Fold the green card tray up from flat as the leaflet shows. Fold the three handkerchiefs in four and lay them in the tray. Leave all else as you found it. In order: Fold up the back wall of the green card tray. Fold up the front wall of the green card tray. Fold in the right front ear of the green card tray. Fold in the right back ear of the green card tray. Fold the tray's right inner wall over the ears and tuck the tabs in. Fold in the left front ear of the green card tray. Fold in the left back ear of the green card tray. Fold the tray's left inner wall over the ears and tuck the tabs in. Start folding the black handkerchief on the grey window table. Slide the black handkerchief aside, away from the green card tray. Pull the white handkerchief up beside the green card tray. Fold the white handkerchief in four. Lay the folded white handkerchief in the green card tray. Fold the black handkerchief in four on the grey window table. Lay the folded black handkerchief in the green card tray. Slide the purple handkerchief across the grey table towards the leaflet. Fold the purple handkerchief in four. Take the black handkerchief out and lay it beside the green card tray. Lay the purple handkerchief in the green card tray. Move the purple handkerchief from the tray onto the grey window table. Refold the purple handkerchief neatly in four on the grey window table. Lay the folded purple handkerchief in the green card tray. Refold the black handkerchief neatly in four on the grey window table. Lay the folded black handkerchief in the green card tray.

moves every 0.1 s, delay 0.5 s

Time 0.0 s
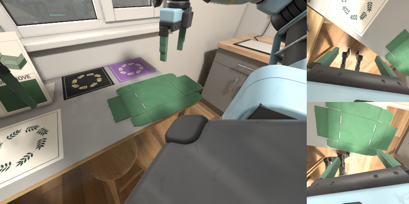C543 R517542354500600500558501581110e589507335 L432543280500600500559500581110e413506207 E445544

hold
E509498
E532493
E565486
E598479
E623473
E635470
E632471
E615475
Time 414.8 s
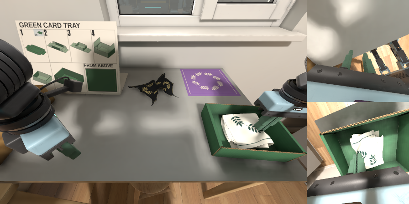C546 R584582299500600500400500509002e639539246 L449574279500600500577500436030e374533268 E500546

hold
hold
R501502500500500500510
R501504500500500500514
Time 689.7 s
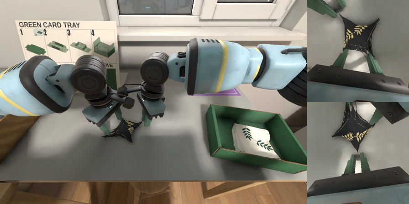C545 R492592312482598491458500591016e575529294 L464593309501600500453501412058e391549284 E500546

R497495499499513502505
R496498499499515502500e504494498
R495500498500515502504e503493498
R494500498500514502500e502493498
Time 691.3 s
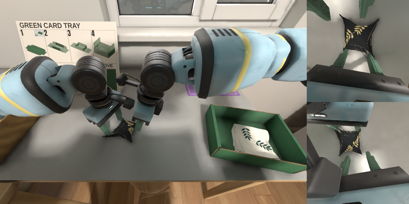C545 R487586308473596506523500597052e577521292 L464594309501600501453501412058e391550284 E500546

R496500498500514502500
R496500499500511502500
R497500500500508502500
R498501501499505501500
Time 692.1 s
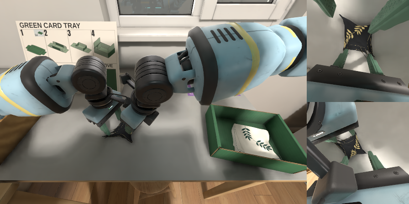C545 R484585305472594518559502580060e574515291 L464594309501600501453501412058e391550284 E500546

hold
hold
R499502500500498500500
R498503499500496500500
R497505498500493499500
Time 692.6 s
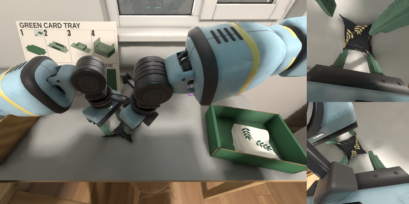C545 R484585305472594519561503579063e574515291 L464594309501600501453501412058e391550284 E500546

R496507497500491499500e498502501
R496508497500491500500
R497508498500491500500
R497509498499494500500
R498510499499497500500
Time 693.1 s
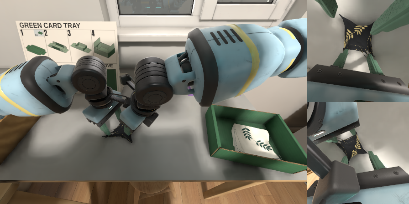C545 R484585305471594518558502581063e574516291 L464594309501600501453501412058e391550284 E500546

R498510500
R499508501
hold
hold
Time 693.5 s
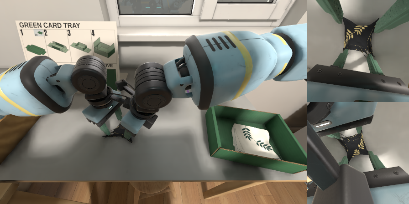C545 R483588303470594514547502588063e573517292 L464594309501600500453501412058e391550284 E500546

hold
hold
R499503502
R499506502
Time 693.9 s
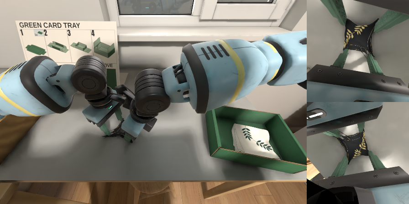C545 R482591302470594513545502589063e573520292 L464594309501600501453501412058e391550284 E500546

R500508501
R500509501
R500512501
R500514501
R500515501
R500516501
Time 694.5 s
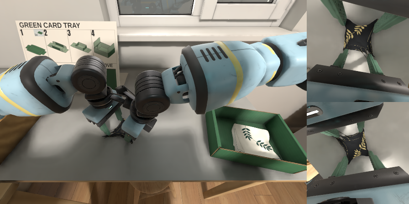C545 R482592303469594513546502589063e573520293 L464594309501600501453501412058e391550284 E500546

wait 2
R501517500498499499504
R502517499498496499500
R504517498498493499504
R504518497498491498500
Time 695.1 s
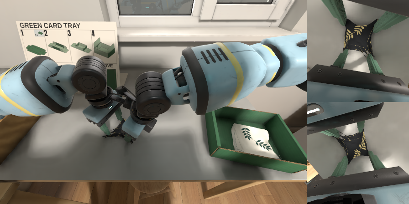C545 R482593303469594514546502589063e573521293 L464594310501600501453501412058e391550284 E500546

R504518496498491498506
R504518495498491498500
R504519495498492498506
R504519494498493497500
R504519494498494497507
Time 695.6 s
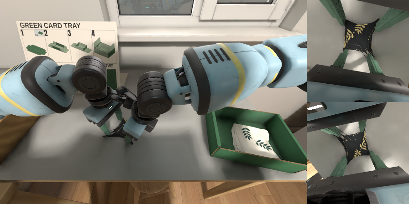C545 R482592303467594513541502591069e574521293 L464594309501600501453501412058e391550284 E500546

R504519493498494497500
R504519493498495497505
R504519493
R504519494498497496500
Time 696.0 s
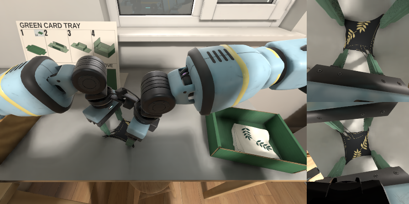C545 R483592301465593510530501595079e576523293 L464594309501600501453501412058e391550284 E500546

hold
hold
hold
hold
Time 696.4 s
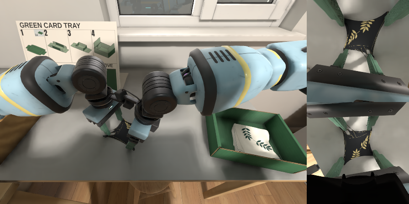C545 R483592300465593508525501597088e577524293 L464594309501600500453501412058e391550284 E500546

R504518494498498497497
R504516493498499497500
R504515493498500496497
R503515495498500496500
R503514496498501497497
R502514497498501497500
R502514499498501497500
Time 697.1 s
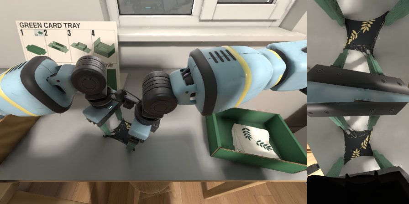C545 R483592300464593508524501597087e577524293 L464594309501600500453501412058e391550284 E500546

R501514499498502497500
R501514500
hold
hold
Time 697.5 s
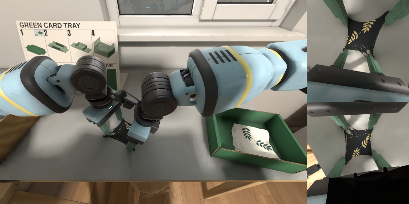C545 R483592299465593508527501596080e577523293 L464594309501600501453501412058e391550284 E500546

R502512499 L497515500
R502511499 L497514500
R502509499 L497513500
R502507500 L497511500
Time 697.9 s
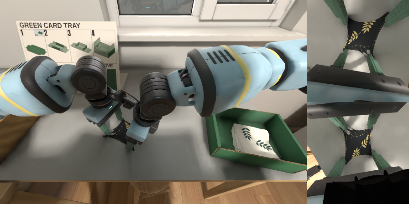C545 R483592299466594509529502596080e576523293 L464594309501600501453501412058e391550284 E500546

R502506500499500499500 L497509500
R501503500 L497507500
R501500500 L497504500
R500496500 L497501500
R500496500 L498500500
hold
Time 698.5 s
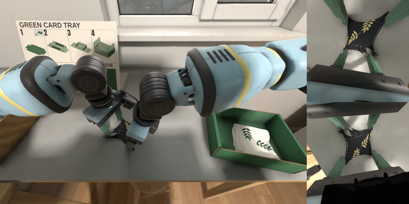C546 R483592299467594508529502596080e576523293 L464594309501600500453501412058e391549284 E500546

hold
hold
hold
R500500499 L500501499
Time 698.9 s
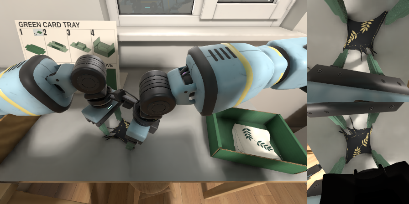C546 R483591298468594508529502596080e576522292 L464593309500600500453500412058e391549283 E500546

R501500498
hold
hold
hold
R503496501 L498495500
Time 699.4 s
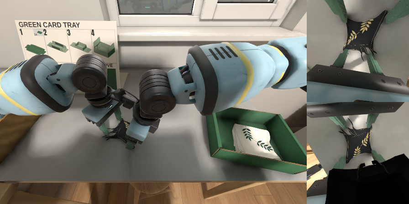C546 R484591298468594508529502596080e576522292 L464593309499600499454499411058e392549283 E500546

R508491501500500500494 L495489500500500500503
R516489502500498498500 L488484502500498499500
R522490504500495496493e518492494 L481483504500496498500
R525491506499492495500e518494494 L476484505500494497500
R526491506499491495492e518496494 L474486505500493497505
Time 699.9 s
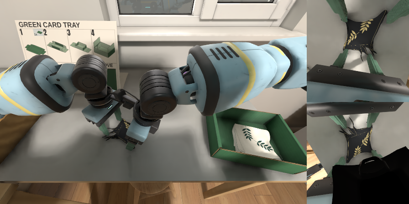C546 R484591298468594508529502596080e577522292 L464593308499600499454499411058e392549283 E500546

R527492507500491495500 L473487505500493497500
R528493507500491495493 L473488506500493497500
R528493507500491494500 L472487506500494497500
R527493507500492494497 L473488506499494498504
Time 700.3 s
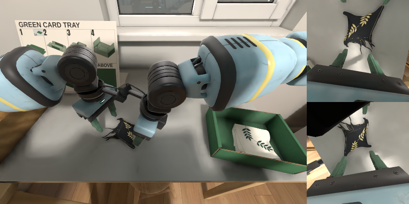C546 R489587298469595507527501596069e582519290 L460588309500600499455499410061e388547281 E500546

R521494506500493496500 L479490505500495498500
R516496504500495497500 L485493503500496498500
R508499502 L492496502
R502500501
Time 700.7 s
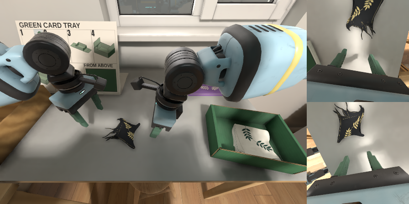C546 R502583302476597503512500599053e590519287 L447582312505600500466501406066e379545274 E500546

hold
hold
R492499499500499499500e492495502 L497500499500499501500
R483498498500497499504e482494505 L493498498500498501497e497496496
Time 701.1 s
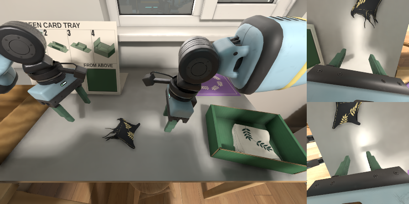C546 R511581304482598500501500600050e595519285 L438577314509600500473502404070e374544269 E500546

R472498497500496499500e474497509 L489497497500497501500e494495493
R465497497501495499506e467497510 L487496497500497501500
R462497497501495499500e461495509 L485495497500497502500
R462497497501495499503 L485495497500497502500
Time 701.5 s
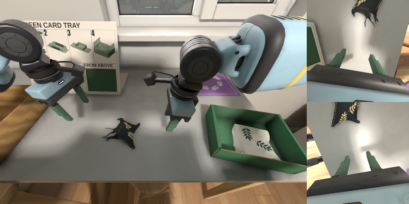C546 R512580304483598500501500600050e596519285 L437577314509600500474502404070e374544268 E500546

R463498496501495499500 L485495496499497501500
R462500497501494498500 L485495496499497501497
R462502497500494498500 L485495497500497502500
R463504497499494498505e459503501 L485496497500496502496
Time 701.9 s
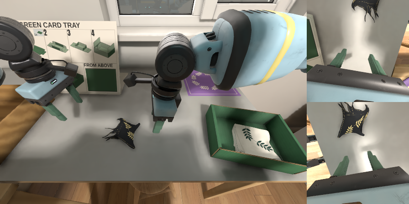C546 R499579303485599500494499600057e585516288 L432575313507600500478502403067e371542266 E500546

R463506498499494498500e460505499 L486495496500496502500
R466506499500495498500 L486495496500497501500
R479505499500497499500e477511500
Re494514503 L497499500
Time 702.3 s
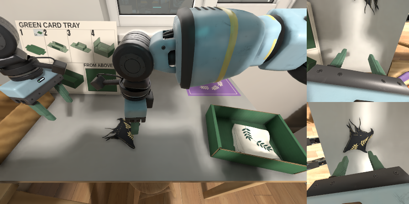C546 R483579302487599500486499599060e568516291 L426573312505600500482500402064e369541262 E500546

Re502517505 L500500501500500501500
R491504500500499499500 L496498499500499501500
R477510499500497499500 L490497497500497501500
R478510497500498499500e476512497 L489498497
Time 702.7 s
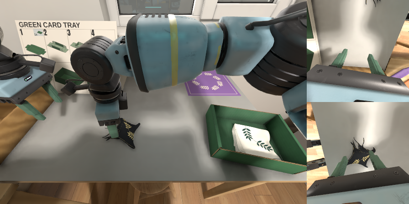C546 R468581301491600497478501598065e550519291 L420571310503600500487500401062e366540259 E500546

R490505499e488514500
R499500501500500500500e499516502
R499502500e497516502 L500499500500500501497
R493509499 L495498499500499501500
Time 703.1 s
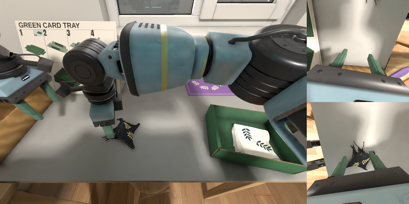C546 R464582301491600497476501597065e546525292 L418570310502600500488500401062e365540258 E500546

R491511499 L494498499
R495506500 L497499499500499500500
R499501500
hold
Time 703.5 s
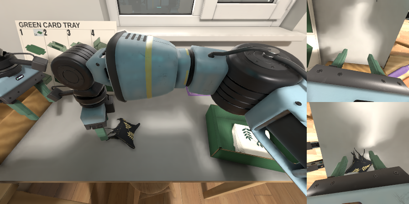C546 R460584301492600497475501597065e540531292 L416570310501600500490500401062e365540256 E500546

hold
hold
hold
hold
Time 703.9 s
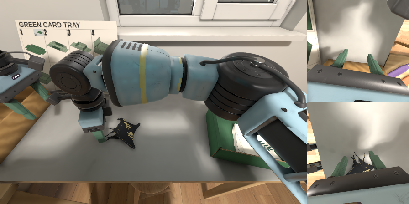C546 R457587301492600497475501597065e538534292 L415569309500600500491500400059e364540256 E500546

hold
L500499501
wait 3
R499505500
R498510499
R498512499
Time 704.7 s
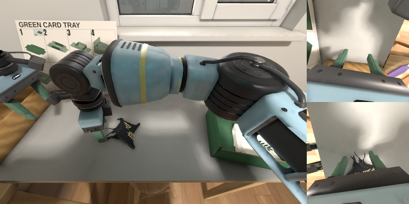C546 R457587300492600497475501597065e538534292 L415569309500600500491500400059e364540256 E500546

R499511500
R500507500
hold
hold
hold
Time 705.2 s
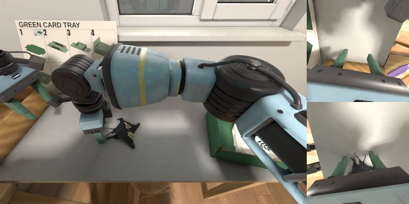C546 R457590300492600497475501597065e538536292 L415569309500600500491500400059e365540256 E500546

R500501500
R500502500
R500503500
R500503500
R500502500500500500491
R500502499
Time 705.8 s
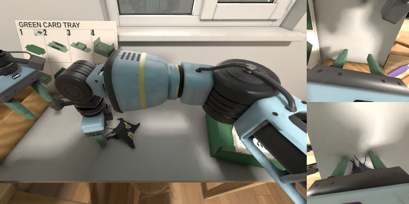C546 R457592300492600497475501597065e538537292 L415569309500600500491500400059e365540256 E500546

hold
hold
R500503499500500500491
R500503498
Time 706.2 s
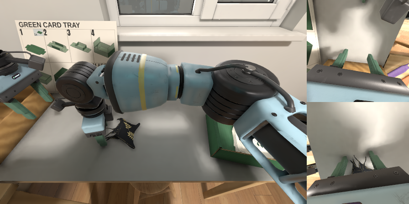C546 R457593300492600497475501597065e537538292 L415569309500600500491500400059e364540256 E500546

R500503499499500500490
hold
R500503498
hold
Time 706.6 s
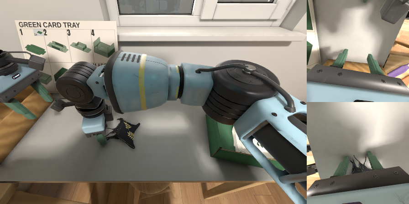C546 R457593300492600497475501597056e538538292 L415569309500600500491500400059e364540256 E500546

R500503498500500500490
hold
R500503499
hold
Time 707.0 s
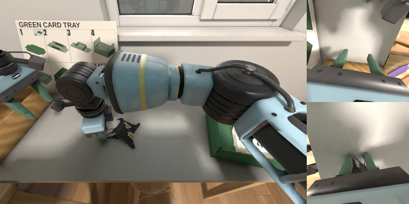C546 R457593300492600497475501597037e538538292 L415569309500600500491500400059e364540256 E500546

R500503499499500500490
R500502499499500500490
R500503499
hold
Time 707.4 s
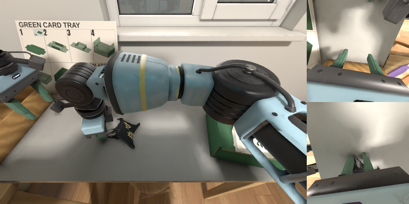C546 R457593300492600497475500597027e538538292 L415569309500600500491500400059e364540256 E500546

R500503498500500500494
hold
hold
hold
hold
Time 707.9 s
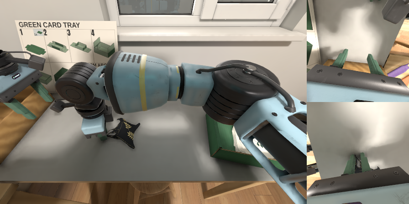C546 R457593300492600497475501597018e538538292 L415569309500600500491500400059e364540256 E500546

hold
R501503500500500500494
R502503500500500500494
R502503500499500500495
hold
R501503501
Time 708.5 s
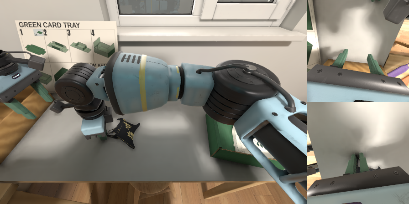C546 R457593299492600497475501597012e538538292 L415569309500600500491500400059e364540256 E500546

hold
hold
R502497501
R504491501
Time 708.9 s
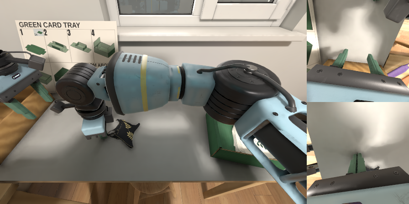C546 R457593299492600497475501597002e538538292 L415569309500600500491500400059e365540256 E500546

R506482501
R508476501
R509474501
R510475501
R512475501e511485501
R513476501e512484500 Le500499500
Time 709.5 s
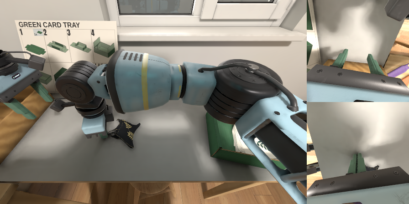C546 R458591299492600496475502597002e539537292 L415569309500600500491500400059e365540256 E500546

R514477501
R515478500
R517480500
R518480501
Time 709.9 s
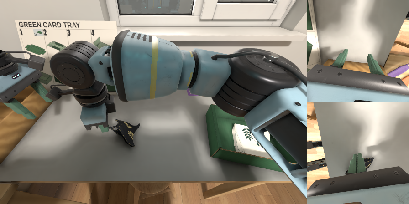C546 R462581299492600496475502597002e543532293 L415569309500600500491500400059e365540256 E500546

R519481501
R519481500
R520482500
R521482500e519488498
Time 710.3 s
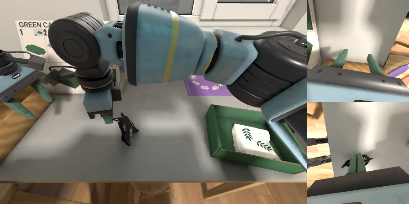C546 R468571300492600497475501597002e548526293 L415569309500600500491500400059e364539256 E500546

R522483500500503499500
R522484500501505499500
R523486499501506499500
R523486500501507499500
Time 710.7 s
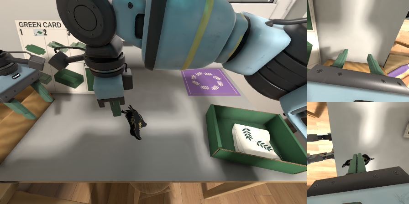C546 R476562300492600497475501597002e556523293 L415569309500600500491500400059e364539256 E500546

R524486500500507498500
R523487499500506498500
R518490499501505499500
R513492500501504499500
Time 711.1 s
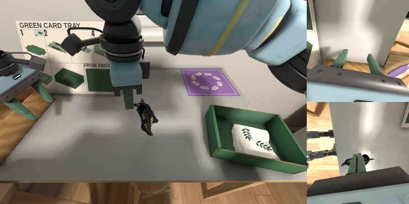C546 R486555300493600498478501598002e564519292 L415569309500600500491500400059e364540256 E500546

R507496500
hold
R500500500
hold
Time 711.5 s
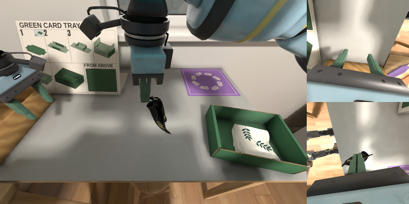C546 R496549299494600499488500599002e572516291 L415569309500600500491500400059e364540256 E500546

R500500500
hold
hold
hold
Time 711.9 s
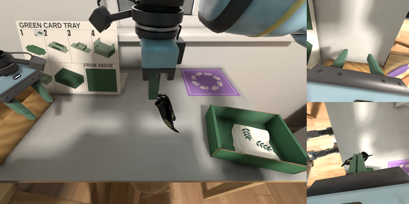C546 R499547299495600500492499600002e575515290 L415569309500600500491500400059e364540256 E500546

hold
hold
hold
hold
